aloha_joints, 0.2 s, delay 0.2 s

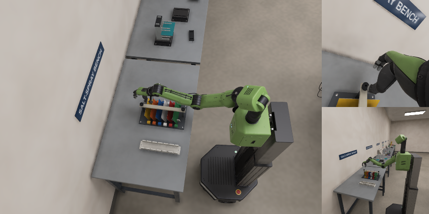R joints 44 13 74 -72 22, 724 -291 215, 22 4 -98, 89 -42 18, 56, tips 15 11 124, 24 82 126, 6 83 126, -10 40 65. Torso joints 799. Base. Camera 391 601 1881, 10 -44 -89, -100 -6 -8
[0.771, 0.223, 1.294, -1.255, 0.387, 0.59, 0.015, 0.011, 0.124, 0.024, 0.082, 0.126, 0.006, 0.083, 0.126, -0.010, 0.040, 0.065, 0.799, 0.000, 0.000, 0.000]

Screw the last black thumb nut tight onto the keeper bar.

[0.671, 0.244, 1.465, -1.129, 0.437, 0.62, 0.015, 0.009, 0.124, 0.024, 0.084, 0.125, 0.006, 0.085, 0.126, -0.010, 0.040, 0.065, 0.799, 0.000, 0.000, 0.000]
